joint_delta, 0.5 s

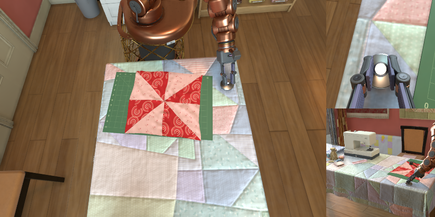R joints -59 9 17 34 54 -19 141, 450 351 39, 67 13 -73, 19 -98 0, 20. Torso joints 501. Camera 890 116 759, -41 -6 -91, 2 100 -7

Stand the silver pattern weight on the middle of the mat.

R497488497498547504456480
